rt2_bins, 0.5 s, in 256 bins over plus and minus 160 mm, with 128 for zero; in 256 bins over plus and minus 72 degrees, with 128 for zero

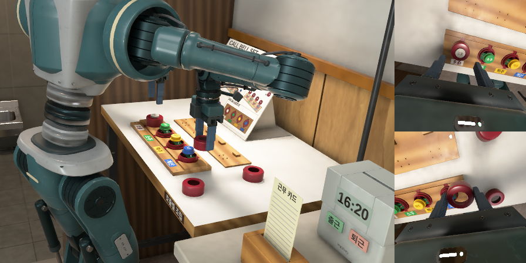R 278 -203 88, 0 0 -100, -34 -94 0, 58. L 365 115 117, 0 0 -100, -34 -94 0, 67. Base. Camera -568 -976 575, 67 64 -37, 71 -70 7

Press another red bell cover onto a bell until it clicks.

0 121 163 120 128 128 128 142 128 128 128 128 128 128 100 128 128 128
